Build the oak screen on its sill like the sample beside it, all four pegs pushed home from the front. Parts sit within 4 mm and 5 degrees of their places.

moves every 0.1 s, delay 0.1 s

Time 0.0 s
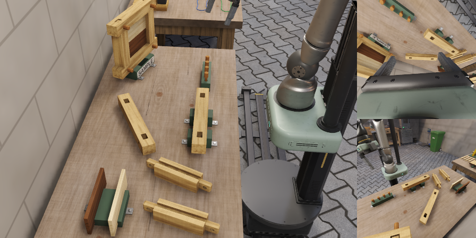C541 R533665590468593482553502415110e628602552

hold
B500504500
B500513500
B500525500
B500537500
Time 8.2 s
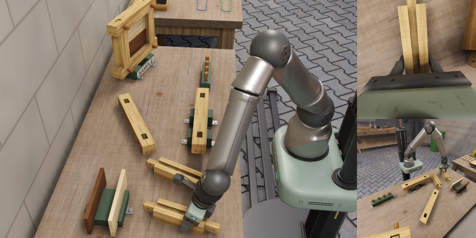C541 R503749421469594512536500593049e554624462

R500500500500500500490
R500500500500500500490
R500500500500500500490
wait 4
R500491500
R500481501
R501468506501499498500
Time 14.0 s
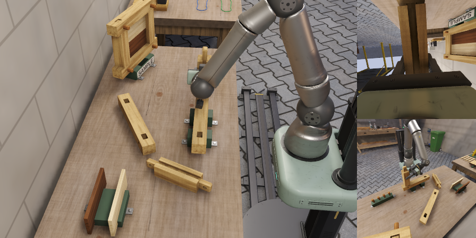C541 R520702557508534594400500508050e570609506

hold
hold
hold
R500500500501500500520
hold
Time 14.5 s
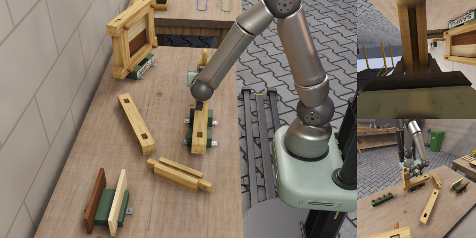C541 R520703557508534594400500508050e569610506

hold
hold
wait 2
R500496492
R499491483e507496496
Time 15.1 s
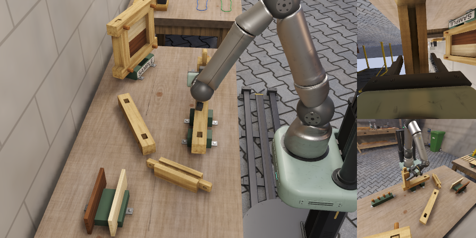C541 R520703557508533594400500508070e568611507

R497486471499498500500
R495486462498496499500
R492495455497491498500
R490506454495486497504
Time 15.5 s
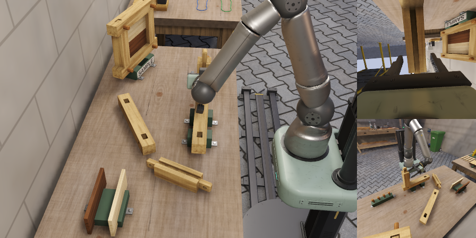C541 R519698542503535594400501503070e573608501

R491512456494484497500
R490514458494483497500
R490516459494483496500
R491517459493483496500
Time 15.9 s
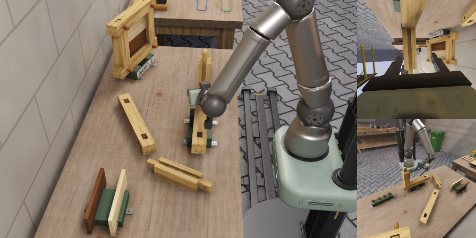C541 R514703523482543589403505478074e574607496

R491517459493483497500
R491516459494483497500
R491516458494483496500
R491516458493483496500e496501498
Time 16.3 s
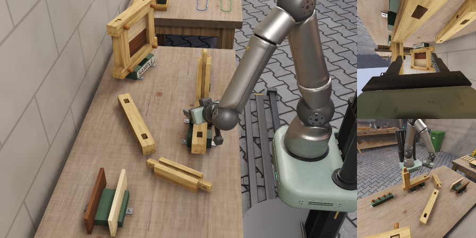C541 R511711504463552577412507453074e574607493

R491516458493483497500e494502499
R492516458493483497500
R492516458493483497500
R492516458494483497500
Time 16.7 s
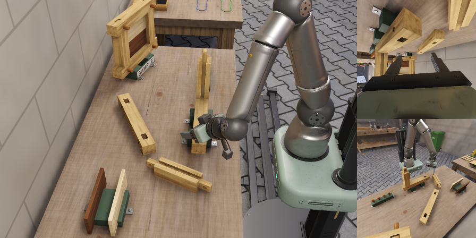C541 R507718485448562559428505431074e570608491

R492517459494483496500
R493518461494484497500
R493520468495487498500
R493521476496490498500
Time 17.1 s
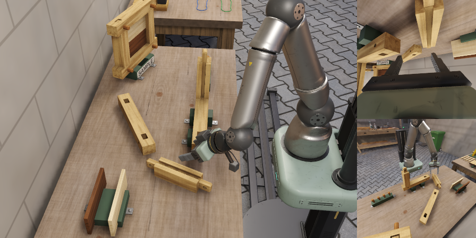C541 R504724470440568542445502417074e566611490

R495517487497494499500
R497512495499497499500
R499507499
hold
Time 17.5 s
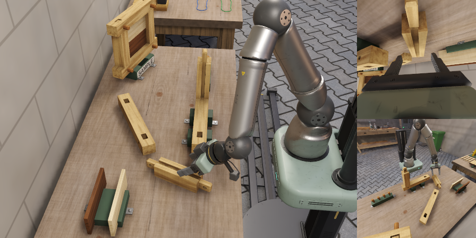C541 R502732463438571533454501411074e558615489

hold
hold
R498507501e490506503
R496514502
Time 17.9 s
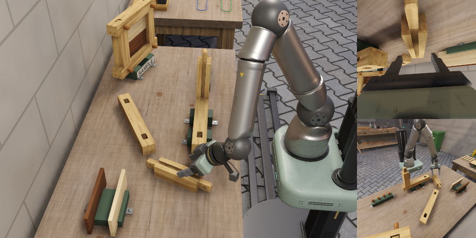C541 R502733463438571533454500411074e558615489

R495522503
R495525502
R495524502
R496519503
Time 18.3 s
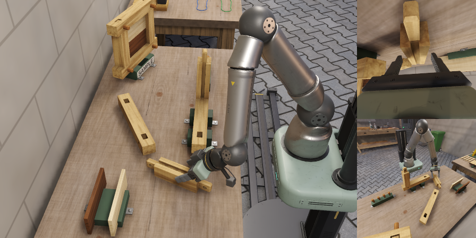C541 R500741464438571533454500411074e548622489

R497514502
R498509501
hold
R500501500
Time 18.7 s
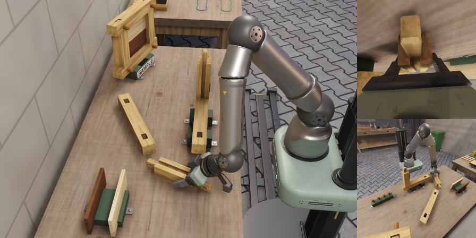C541 R498748465438571533454500411074e542627488

R500500500500500500460
R500500500500500500460
R500500500500500500460
R500500500500500500490
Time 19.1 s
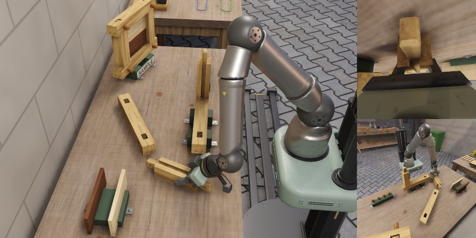C541 R498748464438571533454500411050e542627488

R500500500500500500490
R500500500500500500490
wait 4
R500491500
R500481500
R501468501499501500500
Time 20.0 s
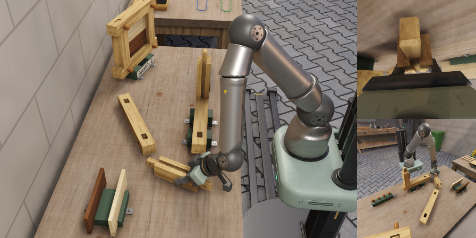C541 R498744464438571533454500411050e545624489

R501458502498502499500
R503459506494504497500e547469514
R505467509489507495500
R506473511486509493500
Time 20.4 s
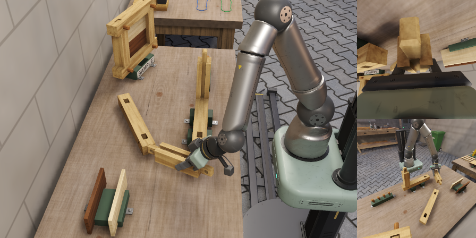C541 R499730466442576531449496414050e560614493

R507475510486509493500
R506478511486509493500
R506479511486509493500
R506479511486509493500
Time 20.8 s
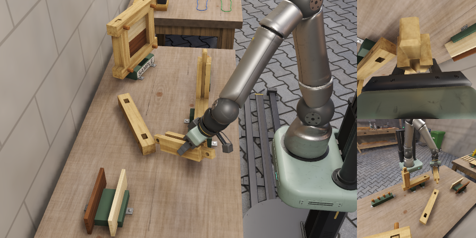C541 R502719471455587520437485424050e580605496

R506481510487509493500
R506481510486509492500
R506482510486508492500
R506482510486508493500
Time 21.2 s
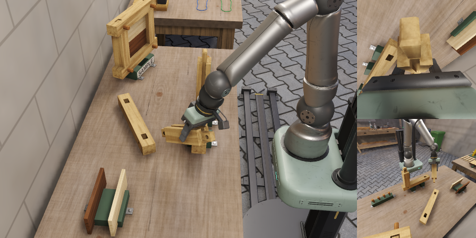C541 R505711476468594506425478438050e592602495

R506483510486509493500
R506483510486509492500
R506484509486509492500
R506483509486509493500
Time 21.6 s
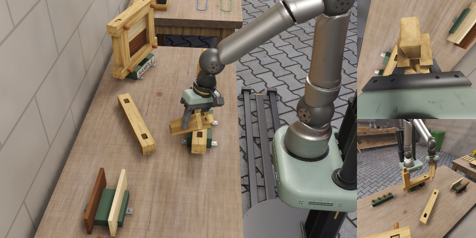C541 R508703481480597486414476456050e599601492

R506483509486508493500
R505485509486508493500
R505486510486509492500
R506485510486509492500
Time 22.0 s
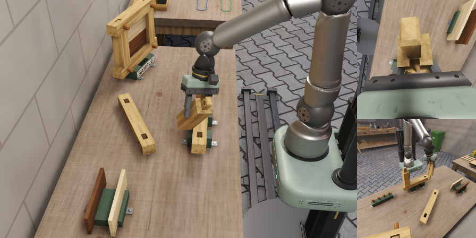C541 R510697484487594470407477470050e599601493

R505485510486509493500
R505486510486509493500
R505488510486508492500
R504489510486508492500
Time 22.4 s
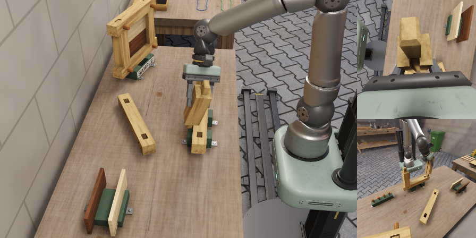C541 R513690489493586449402485490050e597602499

R504489510486509492500
R504490510487509493500
R504494510487508494500
R503505507490506495500
